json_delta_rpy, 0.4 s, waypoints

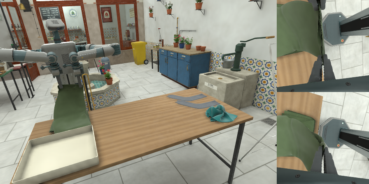R 423 -30 294, -22 1 -98, -98 1 22, 6. L 433 122 277, -22 0 -98, -98 1 22, 6. Base. Camera 1851 146 728, -87 31 -39, 36 93 -7

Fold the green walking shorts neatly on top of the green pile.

{"right": {"position": {"x": -1.1, "y": -0.9, "z": 26.7}, "rotation": {"roll": -0.3, "pitch": 0.2, "yaw": 0.1}}, "left": {"position": {"x": -1.8, "y": 2.3, "z": 25.5}, "rotation": {"roll": 0.5, "pitch": -0.1, "yaw": 0.0}}, "base": {"forward": -0.2, "left": 0.0, "turn_left": 0.0}}
